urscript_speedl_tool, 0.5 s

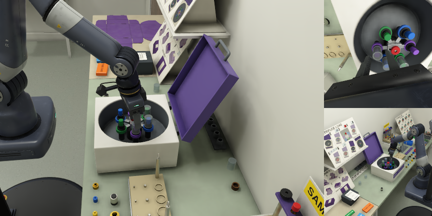R -52 634 749, 13 99 6, -38 0 92, 42. Base. Camera 792, 3 61 79, 100 -6 0

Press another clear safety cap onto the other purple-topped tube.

speedl(in_tool([-0.052, 0.096, -0.095, -0.01, -0.05, 0.01]), a=5)
rq_move(158)
set_base([0.000, 0.000, 0.000])
